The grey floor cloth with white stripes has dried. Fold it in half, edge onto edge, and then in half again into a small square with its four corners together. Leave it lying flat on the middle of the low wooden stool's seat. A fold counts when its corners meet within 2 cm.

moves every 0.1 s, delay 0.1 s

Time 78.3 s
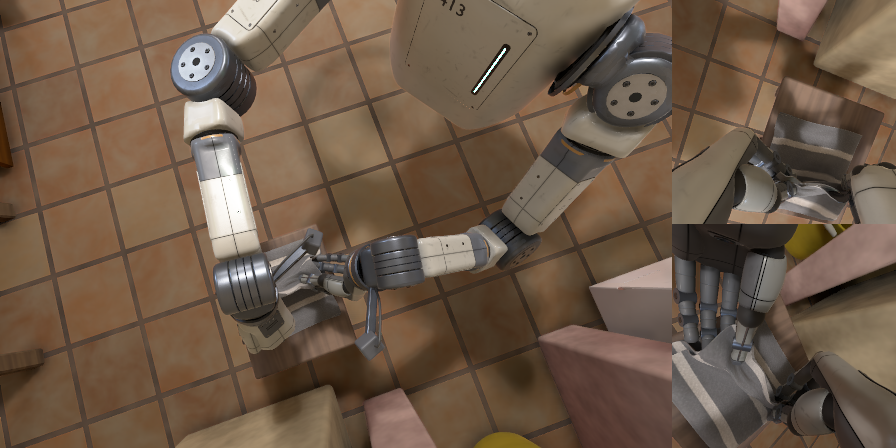C581 R465650239451585517549544425000t515542625i522553626m502547626r487547621l472549610e460599313 L486650249414550510453414522000t515460625i521449626m504452626r488453621l473451610e568642267

R502504494503500504500 L502504495509498500500
R501502497501500502500
L500500500501499500500
R500500500 L500500500
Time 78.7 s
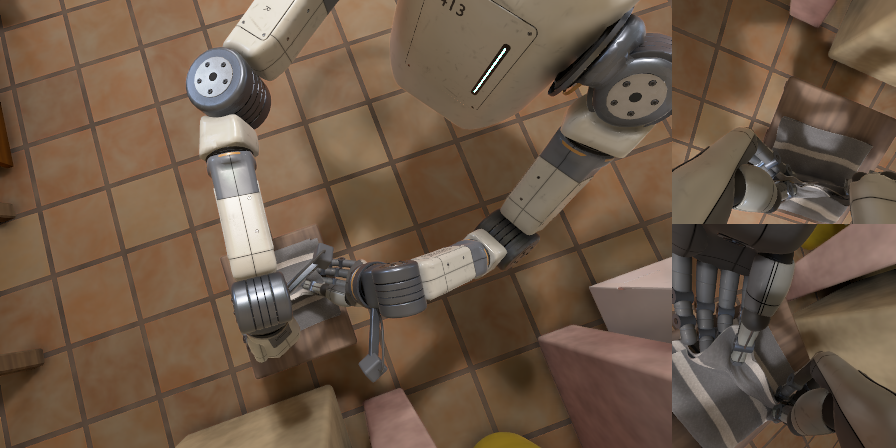C581 R466651237446582520547549426000t515542625i522553626m502547626r487547621l472549610e465599308 L486651247414549513452413511000t515460625i521449626m504452626r488453621l473451610e567642267

hold
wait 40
R500503499 L501501499
R501505498 L501503498
R502507496 L501506497
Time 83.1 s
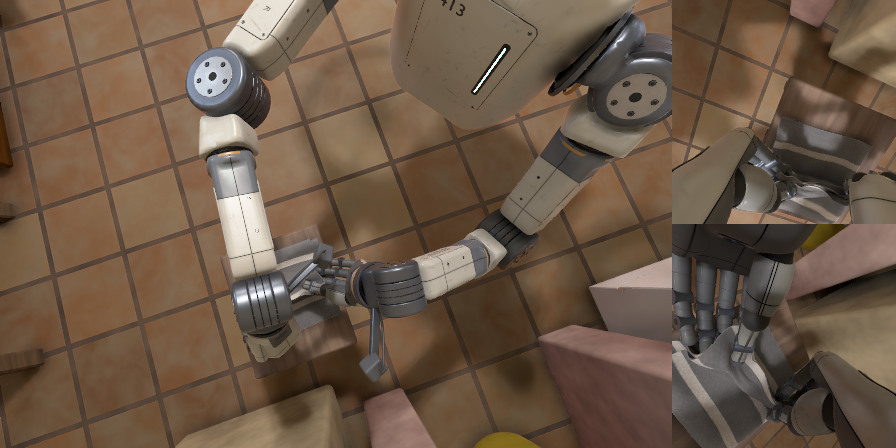C581 R466652237447582520547548426000t515542625i522553626m502547626r487547621l472549610e465599308 L487651247414549513453413511000t515460625i521449626m504452626r488453621l473451610e567642267

R502508495 L502507495
R503508494 L503506494
R503507493 L502505494
R503505492 L502504494
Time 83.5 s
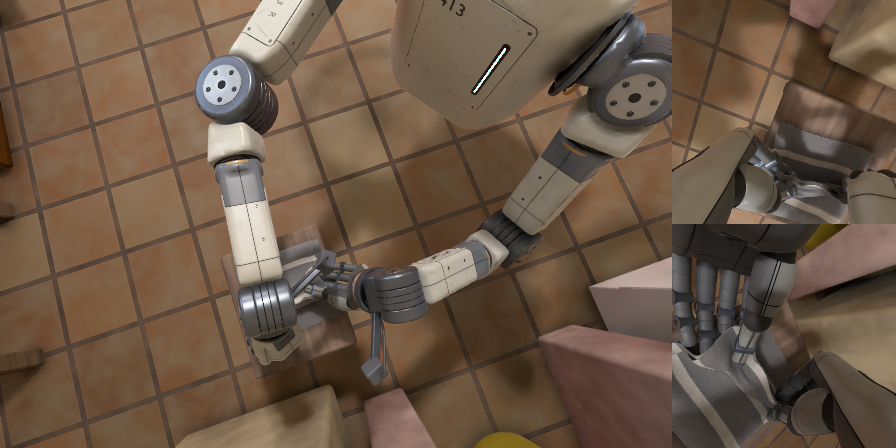C581 R467655235447582520547549426000t515542625i522553626m502547626r487547621l472549610e468600306 L487654245414549513453413511000t515460625i521449626m504452626r488453621l473451610e569643267

R504504492 L503503493
R504503493 L502502494
R502502494 L501501496
L501500498
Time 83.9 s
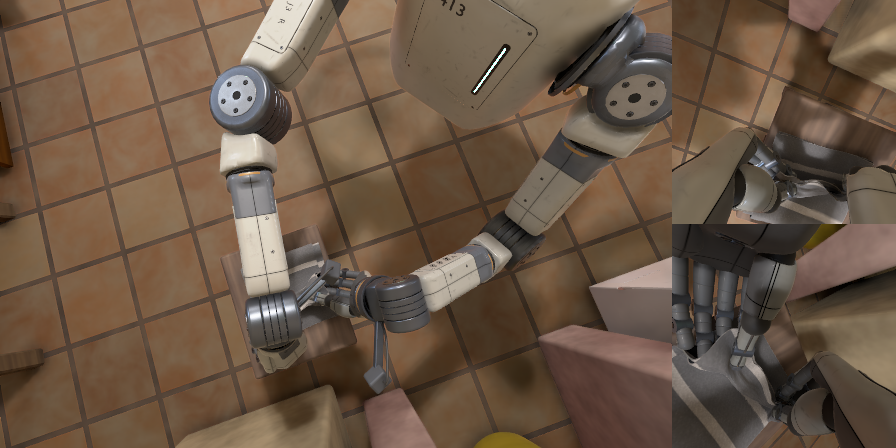C581 R469657231447582520547549426000t515542625i522553626m502547626r487547621l472549610e472600303 L488655242414549513453413511000t515460625i521449626m504452626r488453621l473451610e570642266

L501500499
hold
R500500500
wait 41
Lt503469485i498518492m501508495r500499500l499499500
Lt502483493i499507497m500499498r499493501l498493501
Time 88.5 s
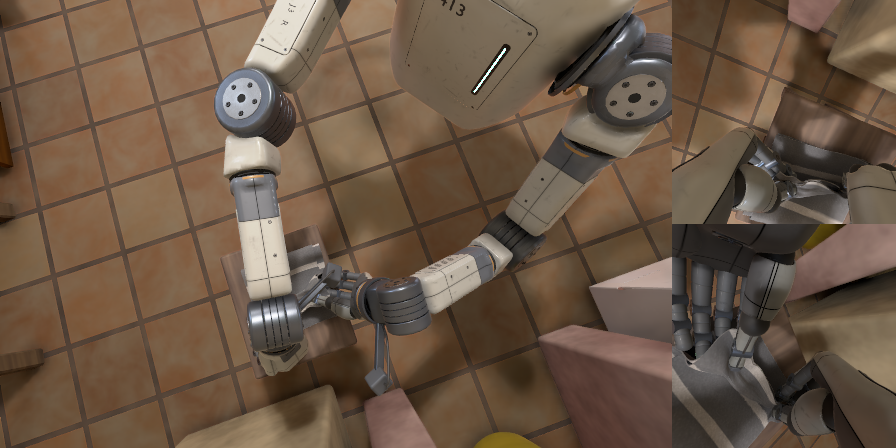C581 R469657231447582520547548426000t515542625i522553626m502547626r487547621l472549610e473600303 L488656242414549513453413511000t515460625i521449626m504452626r488453621l473451610e570642266

Lt500502498i500493499m499486501r500489500l498484501
Lt500511500i500488500m499488500r500485500l500485500
Lt500513500i500489499m500488499l501490499
Li500490500m500493499r500492500l501495499
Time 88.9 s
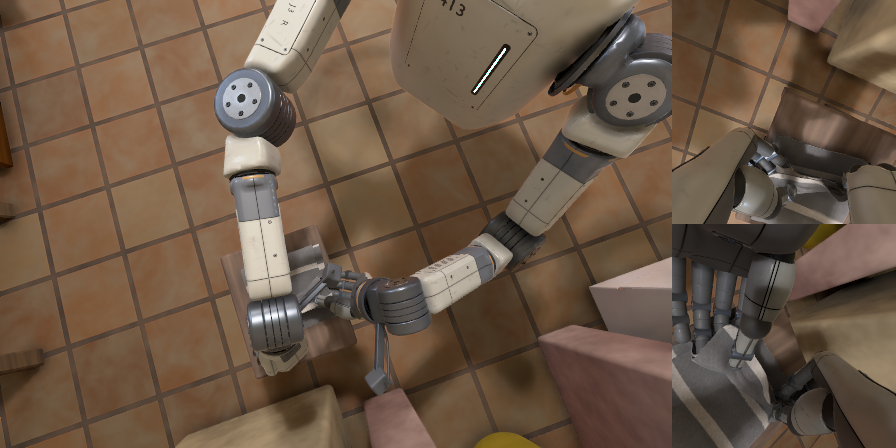C581 R469657231446582520547548426000t515542625i522553626m502547626r487547621l472549610e473600303 L488655242414549513453413511009t515464624i521441626m504440626r488441622l471436610e570642266

Lt500504500i500497500m500496500l501498499
Lm500499500
L501500500t500499500
L503500500
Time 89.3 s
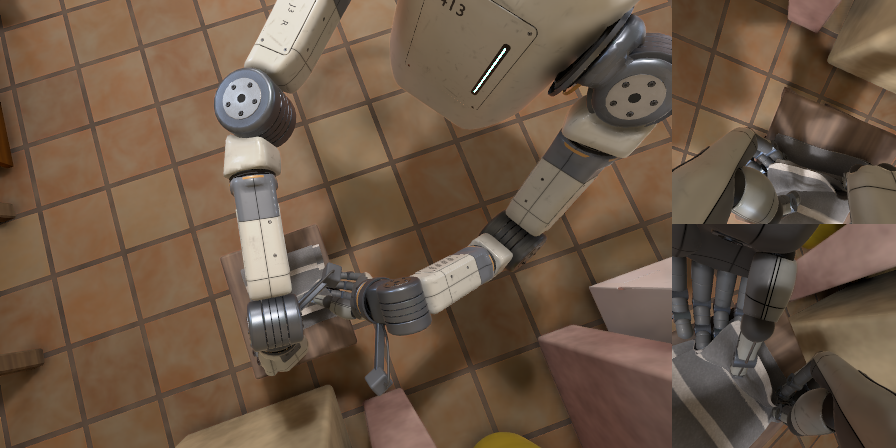C581 R469657231446582520547548426000t515542625i522553626m502547626r487547621l472549610e473600303 L488655242414549513453413511021t515471624i521435626m504435625r487435622l473433609e570642266

L506500500
L510500499
L512500499
L513500499
